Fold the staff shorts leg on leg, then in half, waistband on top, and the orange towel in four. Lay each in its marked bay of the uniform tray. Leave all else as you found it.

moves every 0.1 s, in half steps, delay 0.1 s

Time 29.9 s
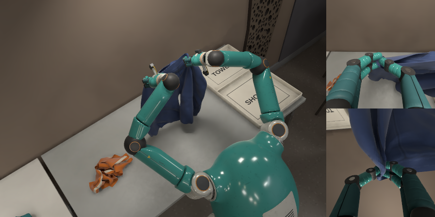C550 R516768553453558567418501442000t500494642i512508645m488508645e600775541 L467767519453559566581500558000t500504642i512495644m488493644e455778436

hold
hold
hold
hold
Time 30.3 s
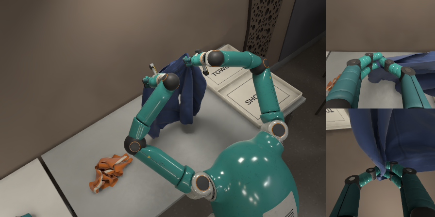C550 R516768553453558567418501442000t500494642i512508645m488508645e600775541 L467767519453559566581500558000t500504642i512495644m488493644e455778436

hold
hold
hold
hold
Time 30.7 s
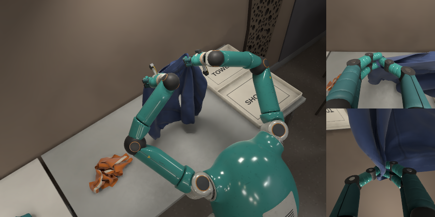C550 R516768553453558567418501442000t500494642i512508645m488508645e600775541 L467767519453559566581500558000t500504642i512495644m488493644e455778436

hold
hold
hold
hold
